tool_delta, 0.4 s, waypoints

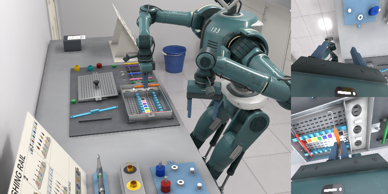R -6 698 1469, 1 100 0, -17 0 98, 9. L 191 613 1049, 0 100 0, -98 0 17, 75. Base. Camera 785, 0 46 89, 100 1 0

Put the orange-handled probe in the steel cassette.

R503383509501500500497 L500500499 B500500500
